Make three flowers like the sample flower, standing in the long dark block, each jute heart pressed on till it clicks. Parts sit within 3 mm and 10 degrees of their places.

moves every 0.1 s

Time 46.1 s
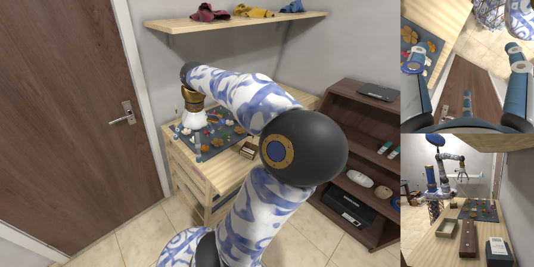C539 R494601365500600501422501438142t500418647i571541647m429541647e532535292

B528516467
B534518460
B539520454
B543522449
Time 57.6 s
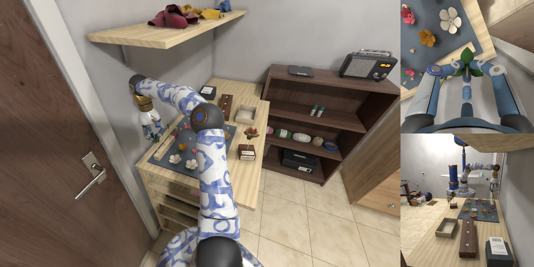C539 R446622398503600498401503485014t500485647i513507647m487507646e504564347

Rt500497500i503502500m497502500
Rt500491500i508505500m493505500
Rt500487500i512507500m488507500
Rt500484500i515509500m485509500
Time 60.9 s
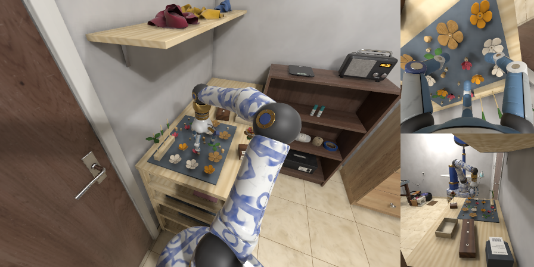C539 R504630395501600501401501485074t500455647i539522647m461522647e542552325

R539523498
R530522498
R518518499
R508512499
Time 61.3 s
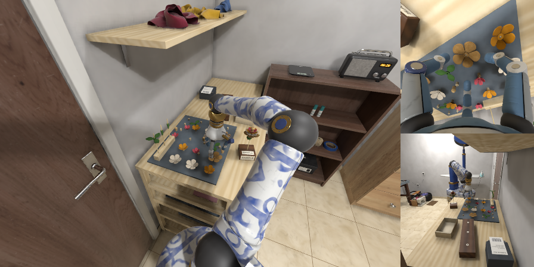C539 R518640395500600501401500485074t500455647i539522647m461522647e550555323

R502506500501500500500
hold
hold
hold
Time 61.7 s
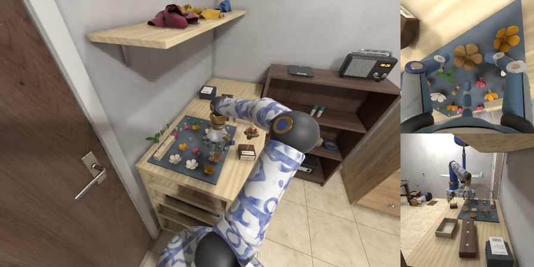C539 R518641395500600501401500485074t500455647i539522647m461522647e550555323

R500505500
R501512501
R501517501501501499500
R500518501
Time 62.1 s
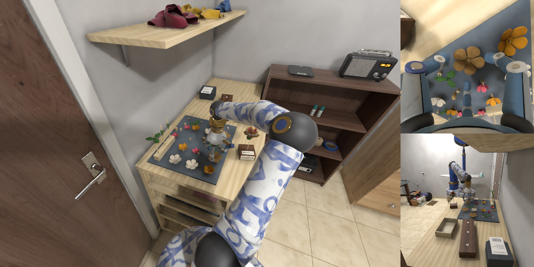C539 R519646395501600502401501485074t500455647i539522647m461522647e551557325

R500515500
R501512500
R500507500
R499503500
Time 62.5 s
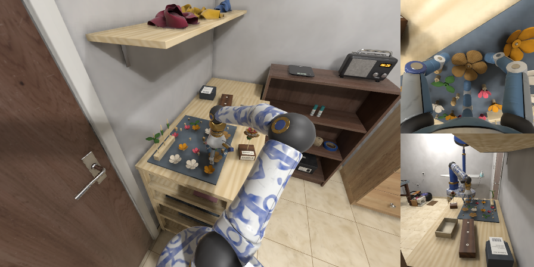C539 R519651395501600502401501486074t500455647i539522647m461522647e552559326

R500501500
hold
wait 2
Rt500505500i496497500m504497500
hold
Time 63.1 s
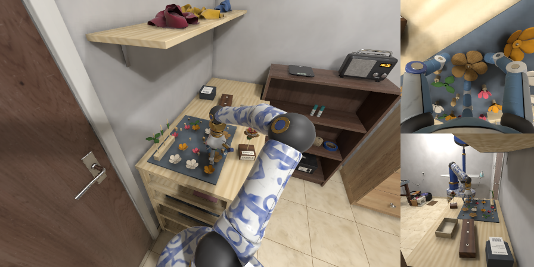C539 R519651395501600502401501486070t500457647i537521647m463521647e552559327

Rt500506500i495498500m504497500
Rt500502500i498499500m502499500
Rt500501499
hold
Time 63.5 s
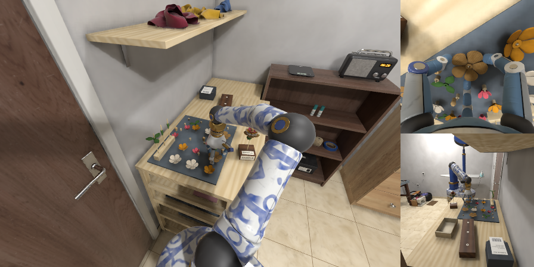C539 R519651395501600502401501486066t500460647i536520647m465520647e552559326

R500499500
R500498500
R500496500
R500493500e496495497
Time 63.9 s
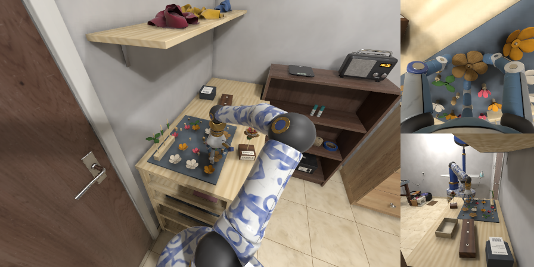C539 R519650395501600502401501486066t500460646i536520647m465520647e551558326

R498490500
R496486500
R489478502500502500500
R476469504500507500500
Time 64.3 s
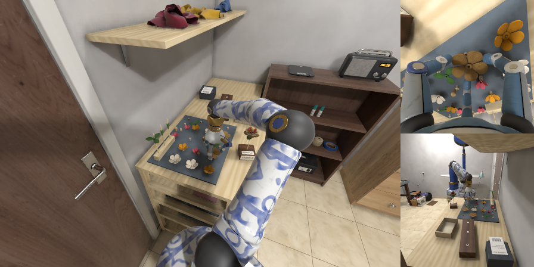C539 R515642396501600503401501488066t500460646i536520647m465520647e549556325

R464466506500510500500
R458467508500512500500
R455470508500513500500
R452473508500513499500i498499499
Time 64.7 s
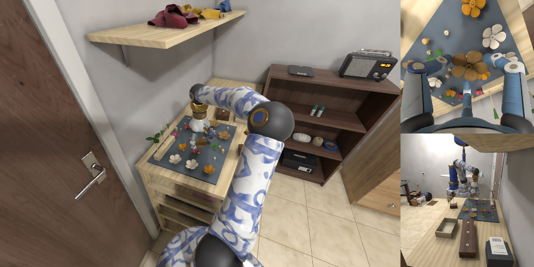C539 R497628399501600502400501506066t500460646i536520647m465520647e538552328

R451475508500512500500
R451477509500512500500m502500499
R450479509500513500500i499499500
R449480509500513500500
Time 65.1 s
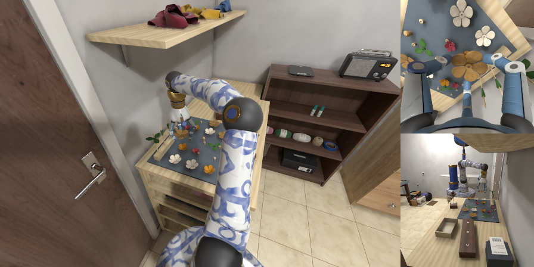C539 R475618402502600502403501525065t500460646i535520646m465520646e525554336

R449480508500513500500e459509516
R449481508501513500500m501499500
R451484508501511499500
R457487507501509499500
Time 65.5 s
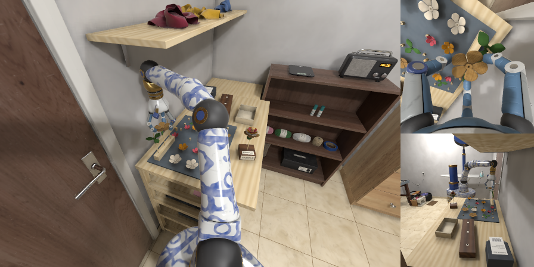C539 R456611405502600501409502540065t500460646i536520647m465520646e506559343

R467491506501507500500e470518512
R479495503
R490499502
R495500501
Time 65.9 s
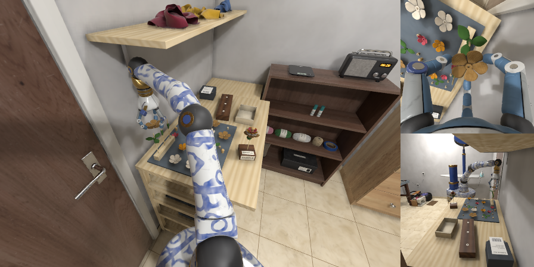C539 R446609407502600501411501546065t500460646i536520647m465520646e496565347

R498500501
hold
R500500500
hold
hold
